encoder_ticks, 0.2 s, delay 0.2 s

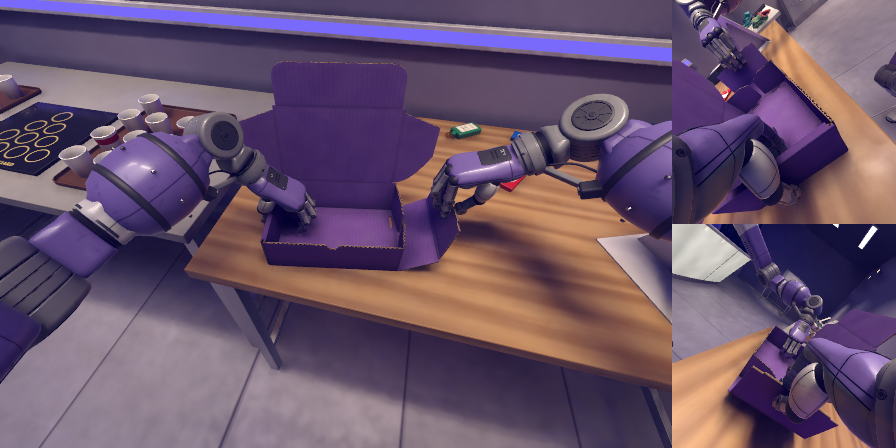R joints 86 53 -56 83 118 -69 -72, 531 -189 101, 5 27 -96, 6 96 27, 0, tips 15 32 123, 20 44 123, 4 44 124, -13 47 122. L joints 84 29 -52 76 79 -77 -62, 567 103 21, 10 11 -99, 3 99 11, 46, tips 15 -16 124, 21 -76 125, 4 -78 125, -13 -78 121. Torso joints 378. Base. Head 0 49. Camera 179 -1 474, 65 0 -76, 0 -100 0
3028,2656,1409,2989,3393,1257,1229,0,15,32,123,20,44,123,4,44,124,-13,47,122,3001,2380,1455,2909,2946,1167,1346,46,15,-16,124,21,-76,125,4,-78,125,-13,-78,121,378,0,0,2048,2049,2609

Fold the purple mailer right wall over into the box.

3198,2536,1270,3074,3148,1203,1541,0,19,66,107,18,23,111,5,36,119,-12,46,122,2996,2377,1444,2902,2934,1169,1340,48,15,-16,124,24,-80,126,4,-77,125,-13,-78,121,378,0,0,2048,2050,2609
